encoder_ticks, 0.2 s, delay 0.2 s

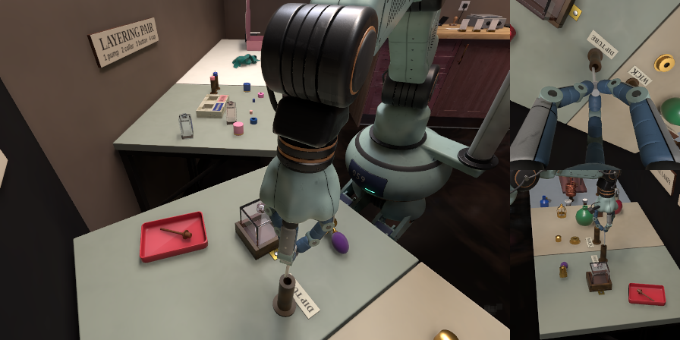R joints -22 33 63 -4 74 -75, 551 215 172, 0 0 -100, -12 99 0, 8, tips 0 -11 146, 10 6 147, -11 6 146. Torso joints 192. Base. Camera 717 380 473, -43 -68 -59, -85 53 0
1803,2428,2764,2002,2888,1197,8,0,-11,146,10,6,147,-11,6,146,192,0,0,2048

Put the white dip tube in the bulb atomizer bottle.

1866,2333,2869,2016,2876,981,0,0,-2,142,-1,-1,140,1,0,139,192,0,0,2048
